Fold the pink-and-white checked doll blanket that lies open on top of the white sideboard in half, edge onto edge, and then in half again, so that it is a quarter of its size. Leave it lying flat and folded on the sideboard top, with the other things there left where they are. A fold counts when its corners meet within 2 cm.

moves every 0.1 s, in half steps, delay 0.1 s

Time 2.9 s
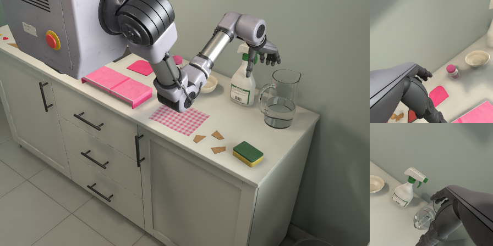C538 R567692576500600500561500579096t515488623i526605624m505606625r484606622l460602603e498673506 L451697649500600500439500421096t515512623i526395624m505394625r484394622l460398603e399678564

hold
R498498506t500503501i500497501m500496500r500496500l501497501 L516498501t500497501i500503501m500504500r500504500l501503501
R493492517503498503500t500507501i499493501m500493500r501493500l501495503 L541492502496500499500t500493501i499507501m500507500r501507500l501505503
R490486526505496506500t500510501i499490501m500490500r501490500l501493503 L568486501495502496500t500490501i499510501m500510500r501510500l501507503
R488484534504494507500t500511500i499490500m500490500r501490500l501494503 L586480498495504494500t500489500i499510500m500510500r501510500l501506503
R485484535504494507500t500510500i499491500m500489500r501490500l501495502 L595474490495506494500t500490500i499509500m500511500r501510500l501505502
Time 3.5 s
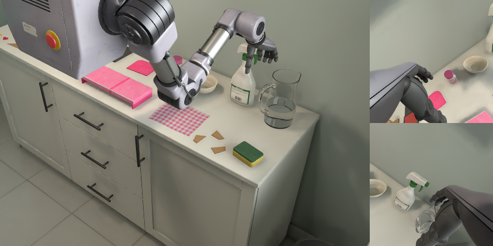C538 R565690580497600502559500581085t515497624i525596626m505597625r485597622l462596606e498671508 L462695649502600497438499421085t515503624i525404626m505403625r485403622l462404606e408677565

R483482537506494508500t500510500i499490500m500489500r501490500l501494502 L598470487495506494500t500490500i499510500m500511500r501510500l501506502
R482482534506494508500t500511500i499490500m500489500r501489500l502492502 L592468485493508494500t500489500i499510500m500511500r501511500l502508502
R481480536506494508500t500511500i499490500m500489500r501489500l502491501 L591466481494508492500t500489500i499510500m500511500r501511500l502509501
R485482531505494506500t500506500i500499500m500499500r500495500l502492501 L580468482496508493500t500494500i500501500m500501500r500505500l502508501
R489486524503496505500t501517498i500493499m500496499r500496500l501493500 L563474483496506493500t501483498i500507499m500504499r500504500l501507500
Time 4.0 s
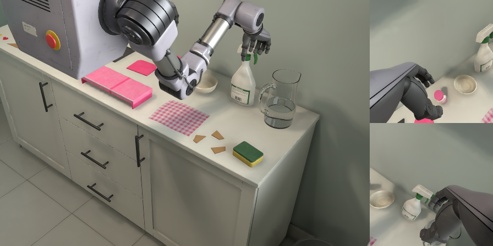C538 R560685591490599506554500584052t515513624i524581626m505580625r486580622l464584609e499667515 L488687644508599492433499426052t515487624i524419626m505420625r486420622l464416609e430669566

R491492516t500499500i500497500m500497500l500498500 L539482489497504495500t500501500i500503500m500502500l500502500
R496496507502498501500t500501500i500498500m500498500l500498500 L516492494t500499500i500502500m500502500l500502500
Rt499495500i500501500m500499500 Lt499505500i500499500m500501500
Rt500498500 Lt500502500m500501500
hold
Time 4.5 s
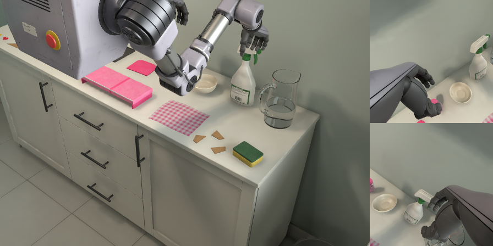C538 R559684593488599507552500585046t515517624i523578625m505578625r486578622l465579609e499666517 L496684642510599490431500428046t515483624i523422625m505421625r486422622l465421609e437666565

Li500501500 B496500500
Ri500499500 B487500502
B474499503
B462498505
B451498506
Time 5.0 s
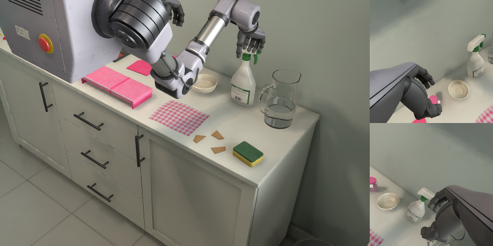C538 R555683590488599507552500585047t515516624i523578625m505578625r486578622l465579609e496666513 L492683638510599490431500427047t515484624i523423625m505422625r486422622l465421609e433666561

B443498507
B439498507
B439498507
B440498507
B443498507
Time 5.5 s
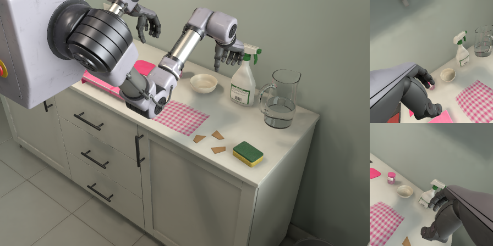C538 R533684565488599507550500587047t515516624i523577625m505578625r486578622l465579609e477666489 L468684612510599490433500425047t515484624i523423625m505422625r486422622l465421609e414666536

B449498506
B460499505
B471499504
B483500502
hold
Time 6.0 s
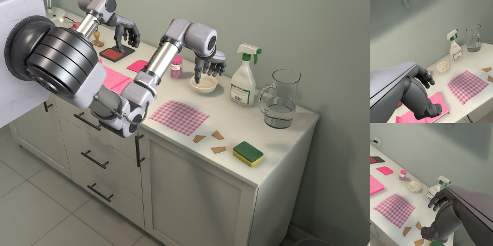C538 R518684548488599507548500588047t515516624i523577625m505578625r486578622l465579609e462666469 L452684593511599491435500424047t515484624i523423625m505422625r486422622l465421609e398666514

hold
hold
hold
hold
hold
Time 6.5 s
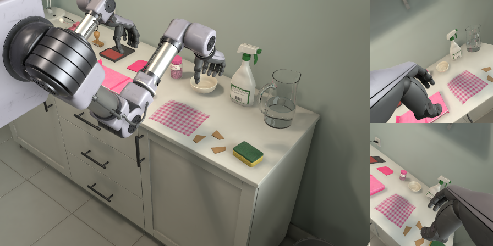C538 R518684548488599507548500588047t515516624i523577625m505578625r486578622l465579609e462666469 L452684593511599491435500424047t515484624i523423625m505422625r486422622l465421609e397666514

hold
R500504500 L500504500
R500514500e500514500 L500514500e500514500
R500524500e500526500 L500524500e500526500
R498534499e500536500 L500534500e500536500
R500540500e500540500 L500540500e500540500
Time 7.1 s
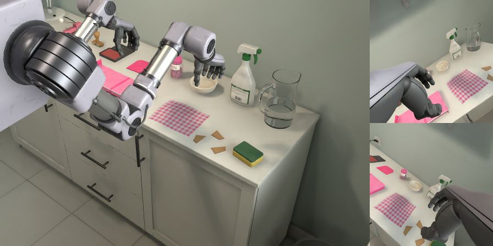C538 R518687548488599507548500588047t515516624i523577625m505578625r486578622l465579609e462669468 L452687593510599491435500424047t515484624i523423625m505422625r486422622l465421609e397669514

R500550500e499544497 L500550500e499544497
R500554500e499544497 L500552500e497544497
R500542500e500540500 L500542500e500540500
R500538500e500540500 L500540500e500540500
R500538500e500540500 L500538500e500540500
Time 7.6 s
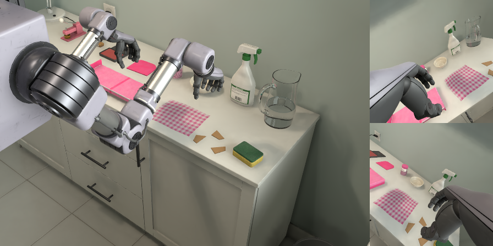C538 R518700548488599507548500588047t515516624i523577625m505578625r486578622l465579609e461680468 L452700593510599491435500424047t515484624i523423625m505422625r486422622l465421609e397680513

R500540500e500540500 L500540500e500540500
R500538500e500540500 L500538500e502540501
R500540500e500542500 L500540500e500542500
R500540500e500542500 L500540500e500542500
R500542500e500542500 L500542500e500542500
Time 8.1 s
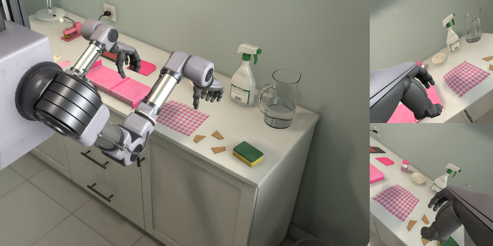C538 R518710548488599507548500588047t515516624i523577625m505578625r486578622l465579609e461691468 L452711593510599491435500424047t515484624i523423625m505422625r486422622l465421609e397691513

R500540500e500540500 L500540500e500540500
R500540500e500540500 L500540500e500540500
R500540500e500540500 L500540500e500540500
R500540500e500540500 L500540500e500540500
R500538500e500540500 L500538500e500540500
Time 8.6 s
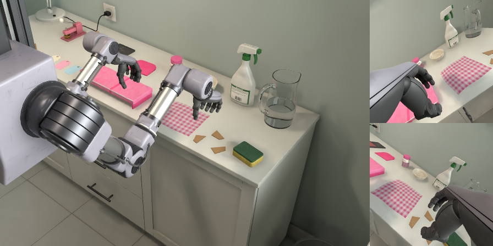C538 R518721548488599507548500588047t515516624i523577625m505578625r486578622l465579609e461703468 L452721593511599491435500424047t515484624i523423625m505422625r486422622l465421609e397703513

R500540500e500540500 L500538500e500540500
R500540500e500540500 L500540500e500540500
R500536500e501540503 L500536500e502540501
R500524500e502536505 L500526500e503536503
R500514500e501522503 L502514501e503522503
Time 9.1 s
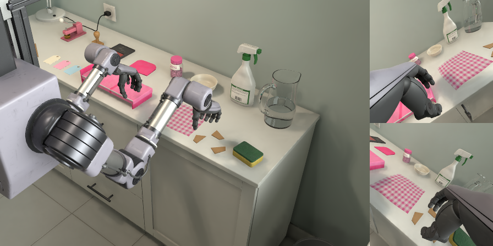C538 R518732548488599507548500588047t515516624i523577625m505578625r486578622l465579609e462714468 L452732593510599491435500424047t515484624i523423625m505422625r486422622l465421609e397714513

hold
L500500500
hold
R500502500
hold
R504504512 L508506507
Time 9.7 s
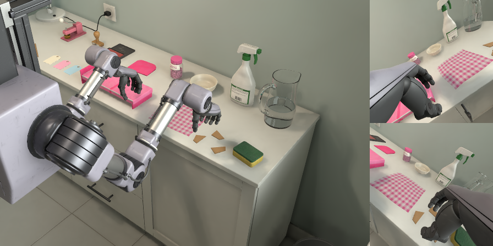C538 R518734548488599507548500588047t515516624i523577625m505578625r486578622l465579609e462717469 L452734593511599491435500424047t515484624i523423625m505422625r486422622l465421609e397717514

R511514542499500497500 L532516524501498503500
R513526570498502495500 L557524537505496504500
R509536590496502492500 L575534539507496505500
R499544593496502492500 L580544532506494506500
R488548587497504490500 L580548520508494507500
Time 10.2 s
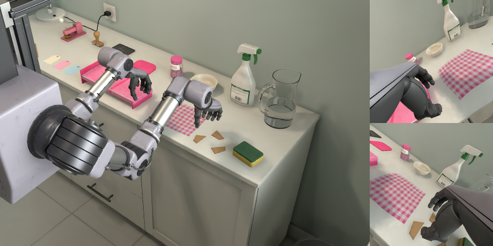C538 R520740561491599504549500587047t515516624i523577625m505578625r486578622l465579609e464710477 L463740600508599493436500423047t515484624i523423625m505422625r486422622l465421609e403710518

R482550576495504490500 L573550509508494507500
R477550553497502490500 L556550498506494506500
R480546531498502493500 L536546496505496504500
R486542514 L517540493
R496530505 L505532498
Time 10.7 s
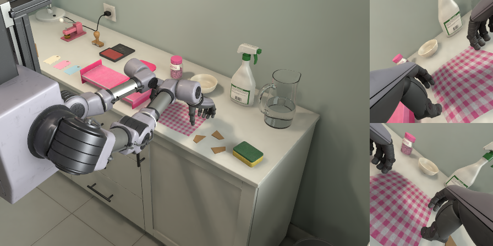C538 R516753579498600500551501586047t515516624i523577625m505578625r486578622l465579609e465697488 L479753603501600498440499420047t515484624i523423625m505422625r486422622l465421609e413698522

R502520501 L499520502
R500510500 L499510502
R499508497i500501500 Li500499500
Rm500501501 L497510497
hold
Rt499501500 Lt499499500m500498501
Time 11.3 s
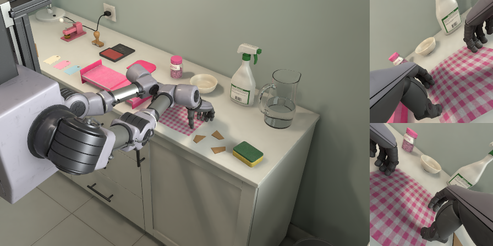C538 R516757580499600501551500586047t515515624i523577625m505577625r486578622l465579609e466695489 L480757603502600499441500420047t515485624i523423625m505423625r486422622l465421609e413697523

Rt500503500i500498500m500498500r500497500l501498500 Lt500497500i500502500m500501501r500503500l501502500
Rt500505500i500496500m500496500r500495500l501495500 Lt500495500i500504500m500504500r500505500l501505500
Ri500496500r500495500 Li500505500r500505500
Ri500496500m500496500l501496500 Lt500495500m500503500l501504500
Rt500504500
Rt500502500i500499500m500501501r500497500l501497500 Lt500496500
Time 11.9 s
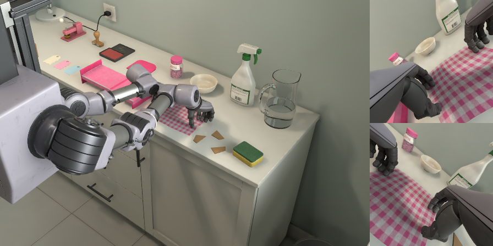C538 R516757580499600501551500586040t515518624i523573625m505572625r487573622l466573609e466695489 L480757603502600499441500420040t515482624i523428625m505427625r487427622l466427609e413697523

Rt500507499i500497499m500499500r500495500l501495500 Li500502500r500504500l501504500
Rt501511498i500495499m500498500 Lt501492499i500504499m500501500r500505500l501505500
Rt501511498i500495499r500497500 Lt501488498i500506499m500503500r500505500
Rt500508499i500496500m500497500r500498500l500498500 Li500505499l501503500
Rt500502500r500498500l500498500 Li500504500m500503500r500503500
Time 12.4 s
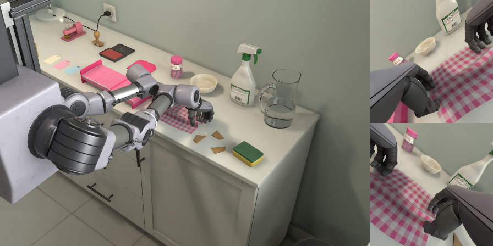C538 R516757580499600501551500586026t516528623i522568624m505570624r487568622l467568609e466695489 L480757603502600499441500420030t515475623i522431624m505429624r487432622l467432609e413697523

Rt500499501r500497500l501497500 L496508494t500500501i500502500r500503500l501503500
Rt500497501m500499501r500497500l501497500 Lt500503501m500501501r500503500
Rt500497501i500500501r500497500 Li500500501m500501501r500503500l501503500
Rt499497501l500498500 Lt499504501
Rr500498500 Lr500502500
R498506495m500499500l500498500 L496506494m500501501l500502500
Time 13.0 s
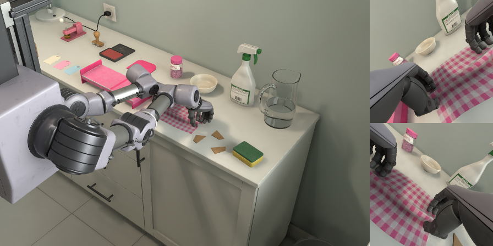C538 R516757580499600501551499586024t515528624i522566625m505567625r488563622l468564609e466695488 L480757603502600499441501420024t515473623i522435625m505433625r488438622l469437609e413698523

Rt500502500i500499500m500498500 Lt500498500i500501500m500502500r500502500
Rt501506499i500496499m500497500r500499500 Lt501493499i500504499m500503500
R498504495t501509498i500495499m500497500l500499500 Lt501490498i500506499m500503500l500501500
Rt501508498i500495499m500497500r500498500l500499500 Lm500503500r500501500l500501500
Rt500506499m500498500l500498500 Lt500494499i500504499m500503500r500502500l500502500
R499504497i500497500m500498500r500498500 Li500503499r500503500l501503500
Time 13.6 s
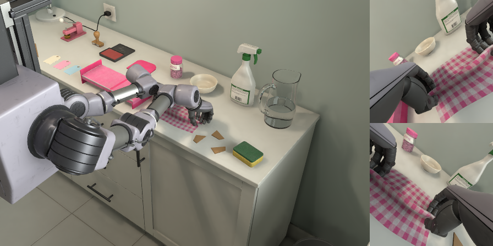C538 R516757580499600501551500586012t516535622i522561624m505563624r488561622l469562609e466695488 L480757603502600499441501420011t516464622i522440624m505437624r488440622l469439609e413698523

Rt500503500m500498500r500498500l500498500 Lm500502500
Rt500501500 Li500501500
R499502497t500496501i500503500m500502501r500502500l500502500 L496502499t500503501i500497501m500498501r500497500l499497500
R499500497t499494502i500501501m500500501r500497500l501497500 L496500499t499505503i500497502m500499502r500503500l501503500
Rt499498502i500499501m500498501r500495500l501495500 Lt499502503i500500502m500502502r500505500l501505500
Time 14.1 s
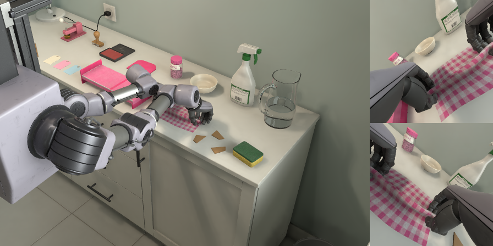C538 R516757580499600501551500586006t516538622i521558624m505561624r488559622l469560609e466695488 L480757603502600499440500420006t516462622i521442624m505440624r488442622l469441609e413698523

Ri500498501m500497501 Lt499499501
Rt500503501i500496501m500496501r501494500l501494500 Lt500496500i500505500m500505500r500506500l501506500
Rt500504500i500496500m500496500r500494500l501494500 L499504497t500494500i499506500m500505500r500505500l501506500
Rt500504500i499494500m500495500r501494500l501494500 Li499506500m500505500r500506500l501505500
Rt500505500i499494500m500495500 Lt500495500i499506500m500505500
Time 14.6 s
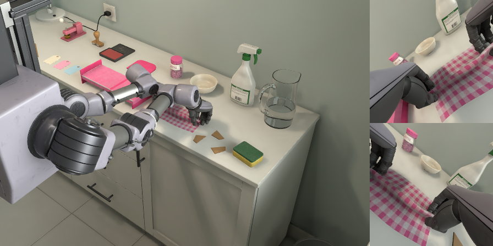C538 R516757580499600501551500586003t515538624i521555625m505556625r489550622l471551610e466695488 L480757603502600499441500420000t515461625i521446626m505445625r489450622l471449610e413698523

Ri499494499m500495500 Lt500493500i499507499m500505500
Rt500505500i499494498m500495500 Lt500494499m500506499
Rt500507500m500495500 Li500505498m500502499
Rt500505498i500496499m500499499 Lt501488496i499507497m500504498
Rt501511496i499493497m500497498 Lt501483495i499509497m500505498
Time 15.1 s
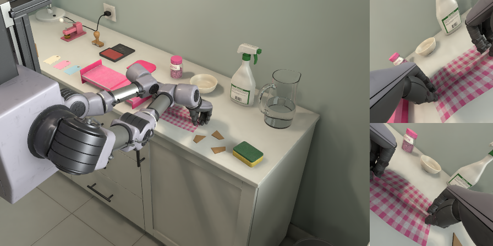C538 R516757580499600501551500586000t515539626i521552626m505551626r489547622l472549610e466695488 L480756603502600499441500420000t515462626i521448626m505449626r489453622l472451610e413698523

Rt501516494i499489496m500495497 Lt502480494i499510497m500505498
Rt502517494m500494498
hold
hold
R501494496 L496496499
R501482498501502498500 L498484499500502500500
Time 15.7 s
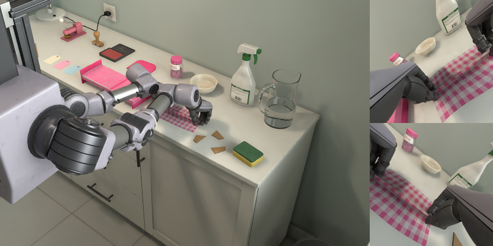C538 R516757580499600501551500586000t515539625i521551626m505550626r489547622l472549610e466695488 L480757603502600499441500420000t515460626i521447626m505449626r489453622l472451610e413698523

R506464506506502496500 L504466508505502498500
R512450515510500495500 L510450519511500493500
R522448529513500492500 L519448530512500491500
R530454540514500490500 L526454541512500489500
R535462546516500491500 L529462550515500488500
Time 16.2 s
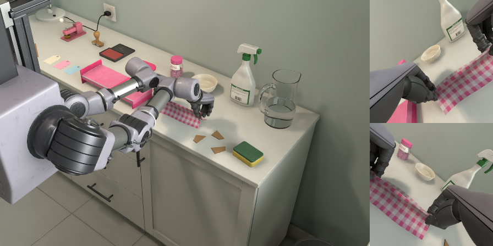C538 R518747583503600508552492585000t515539625i521551626m505550626r489547622l472549610e465695489 L482747606506600505440507420000t515460626i521447626m505448626r489453622l472451610e414697523

R535470546516500491500 L530470549515500488500
R526484535511500493500 L523482536511500493500
R518492521506500496500 L515492524506500496500
R509496510 L504498512
L499500504
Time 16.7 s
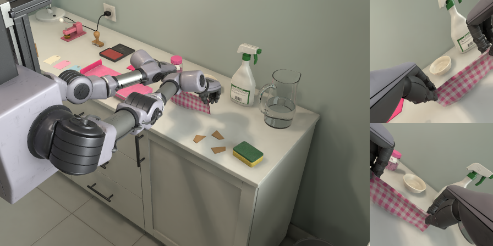C538 R525740593509598518551480584000t515539625i521551626m505550626r489547622l472549610e472679495 L489740617513598515441520422000t515460626i521447627m505448626r489453622l472451610e417684531

hold
hold
R501502498 L497504501
R498512493 L495512496
R492522487 L489522488
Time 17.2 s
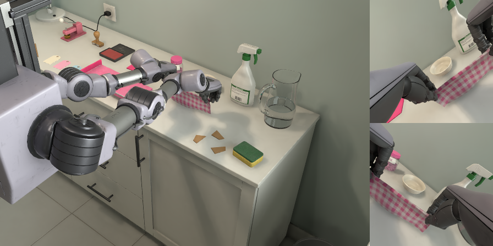C538 R526740594510598518551479584000t515539625i521551626m505550626r489547622l472549610e473678496 L490740618514598515441521422000t515460626i521447627m505448626r489453622l472451610e417684532

R487524476 L484524479
R483522471 L478522471
R478524465 L476522466
R477526462 L475526463
R475528462499500502500 L474528465499500502500
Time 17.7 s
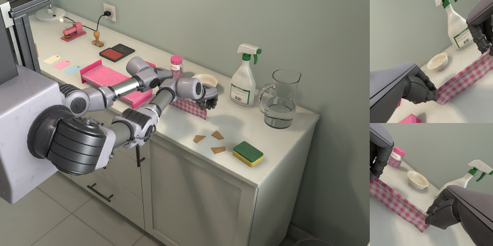C538 R523744589510598519551479584000t515539625i521551626m505550626r489547622l472549610e466694489 L486744613514598515441521422000t515460626i521447627m505448626r489453622l472451610e413697524

R477530462497500503500 L474530465497500503500
R480528465497498503500 L475528468494502500500
R482526468498498506500t502517495m500495498 L476526470492504497500
R484522473499496510500t501509497i500497499m500501499r500505500l499505500 L479522476491504497500t501490496i500505498m500500498r499494500l499495500
R487516476500494511500t500496499i501511502m500511500r499513501l496517502 L483516481491504497500t500505498i501493500m500489499r499487500l497483501
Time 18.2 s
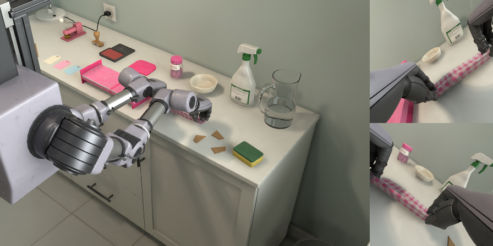C538 R516752579506598517551482584000t515539626i521551626m505550626r489547622l472549610e459706481 L479752602515598511440518422000t515460626i521447627m505448626r489453622l472451610e409708514

R493508485499496508500t500486499i502517500m500520501r498521500l495522501 L489508488492504497500t500515499i501486500m500484499r498480500l496483500
R495506490496498505500t500483499i502516500m500516500l497513499 L493506491492504499500t500517499i502484500m500485500l497485499
R498502495494498504500t500488500i501513499m500509499r499510499l499505499 L496502494493504502500i501489499
R497498497492496506500i500504499l500502499 L497496497494504506500t500505500i500496499m500497500r500496500l499496500
R498490495490494505500 L498490495491506507500t500501500
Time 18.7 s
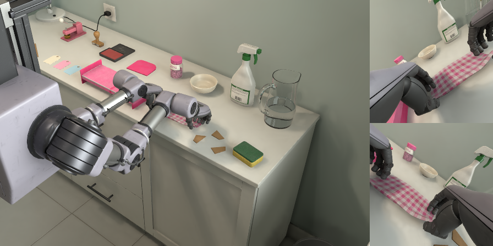C538 R513755575499599515549487586029t515525624i522569626m505569626r487569622l468568610e458709479 L476755599516599503437513423028t515475624i522431626m505431625r487433622l467431609e406710513

R494486492490492505500 L496488492489508507500
R488490485489492507500 L492488487490508509500
R483496481487492506500 L488494479490508509500
R484506479490492505500 L488506474492508506500
R483516481494494504500 L487516476494506504500
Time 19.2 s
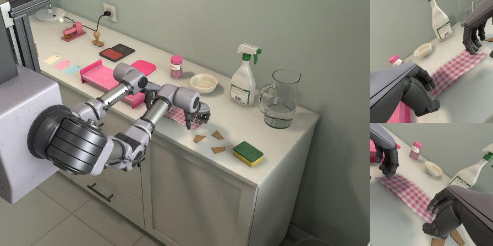C538 R511753571493600505543498590031t515524625i522570625m505570625r487570621l467570609e459708480 L474752595508599494432501427030t515476624i522431625m505431625r487431622l467430610e407709515

R488522485 L491520484
R493520491 L495520490
L497514497
hold
hold
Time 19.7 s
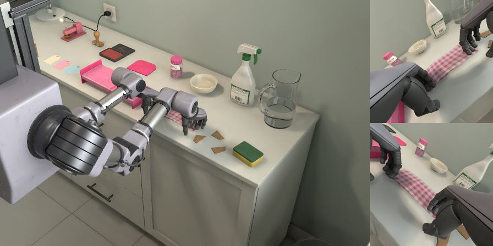C538 R508756568491600502541501591031t515524625i522570625m505569625r487570621l467570609e458710478 L472757591507599492430498429030t515476624i522431625m505431625r487431622l467430610e406711513

R499504497
R501500498 L498500499m500499501
R503488497m500500501 L496488501
R508472494t500499500i500501500m500501501r500501500l500502500 L494472506t500502500i500498500m500497501r500498500l500498500
R522454493t500496500i500505500m500505500r500505500l499505500 L487454519t500505500i500495500m500495500r499494500l499495500
R533444490t500499500i500501500m500501500r500501500l500501500 L475444527500502500500t500508500i501492500m500492500r499492500l498492500
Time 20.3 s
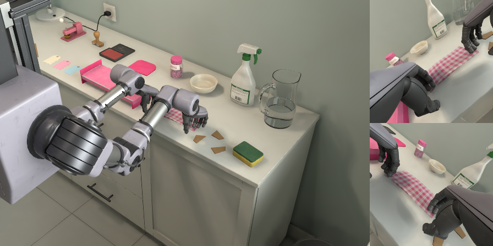C538 R509753567491600502541502591032t515523625i523570625m505570626r487570622l467571610e458710478 L471753592506599491430498429032t515477624i523430625m505429626r487430622l467429610e406711513

R524456479501500503500t500497500i500503500m500503500r500503500l499503500 L465464522499516504500
R509478469504500506500t500494500i500505500m500505500r500505500l499505500 L456492510497530508500
R498488463506502508500t500491500i501509500m500509500r499509500l498508500 L451502502497536508500
R496488463506502508500t500489500i501510500m500511500r499510500l498510500 L455500501499536504500
R498484463506500506500t500489500i501511500m500511500r499511500l498510500 L459496502499536502500
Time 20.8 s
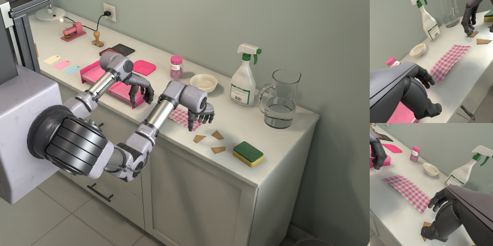C538 R513744560487599506542500591049t515515625i523579625m505579626r486579622l465580610e461712474 L460747596500599490416494446046t515484624i523422625m505422626r486422622l465422610e401711520

R497484461507498505500t500489500i501511500m500511500r499511500l498507499 L460494501499536502500
R492484461505498504500t500489500i501511500m500511500r499511500l499506498 L462492499500536500500
R491484461504498506500t500489500i501510500m500511500r499511500l498508497 L462490499500536500500
R491482461504496506500t500489500i501510500m500511500r499510500l498508497 L464486500503536499500
R489480458505496504500t501489498i501510499m500510499r499510500l498510495 L465486498503536497500
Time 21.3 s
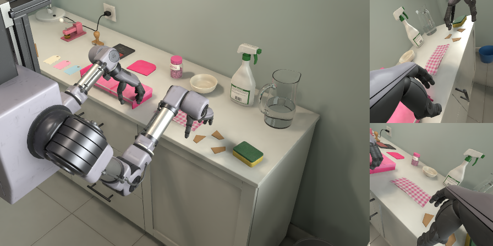C538 R511739549483598511540496592085t514497625i525597626m505597626r485597622l462592608e459719466 L449744596496600491403494478047t515484624i523422625m505422626r486422622l465422610e392712527

R487480459505496504500m500508499l498508496 L465486496503536497500
R484482461505494504500i500503499r500504500 L465486496503536497500
R486480461506494502500m500502500r500502500 L469482498506536496500
R485482463504494501500 L472484496506534494500
R486486467504494501500 L474486495504528495500
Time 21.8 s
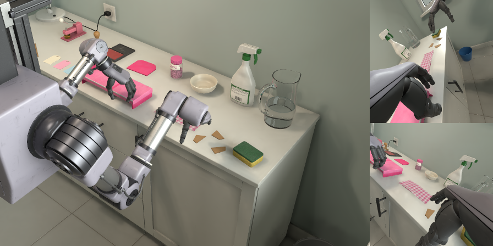C538 R507733538480597516536492593096t515488623i526603625m505607625r484606622l460602603e458724458 L440740595498600498401498512047t515484624i523422625m505422626r486422622l465422610e385712532

R488488474 L480490497503522497500
R494494487 L489494500501512498500
R499498497
hold
L500500500500500500500
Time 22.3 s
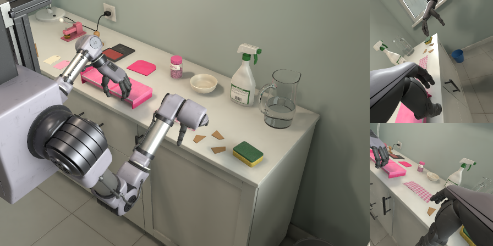C538 R505731534479596517534491594096t515488623i526603625m505607625r484606622l460602603e457726454 L436738595500600500403500526047t515484624i523422625m505422626r486422622l465422610e381711535

hold
hold
hold
R502500501
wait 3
B503500497
B509501485
B518503468
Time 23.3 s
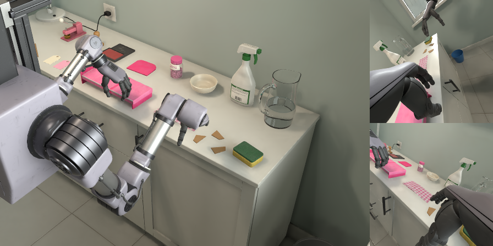C538 R505732534479596517534491594096t515488623i526603625m505607625r484606622l460602603e457726455 L437738595500600500404500526047t515484624i523422625m505422626r486422622l465422610e382711535

L506498502 B527504453
B534504442
B537504437
B537504436
B534504441
